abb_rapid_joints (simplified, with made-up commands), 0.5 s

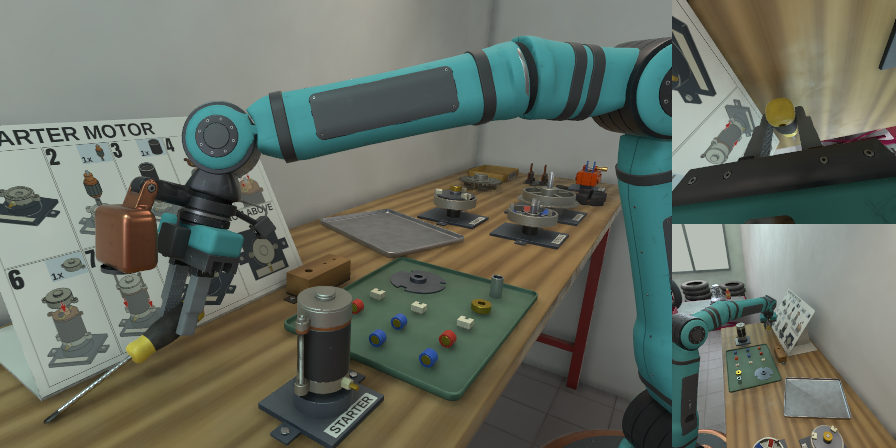R joints -27 14 88 16 63 -50, 745 414 57, 12 34 -93, -95 32 0, 31. Camera 387 825 339, 34 -90 -29, -93 -36 3
MoveAbsJ [-27.3,14.4,88.1,16.0,62.6,-49.5], v10, fine, tool0;
g_MoveTo 30.8;

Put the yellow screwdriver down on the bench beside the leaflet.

MoveAbsJ [-28.0,15.8,89.4,11.3,63.7,-47.2], v80, fine, tool0;
g_MoveTo 28.8;
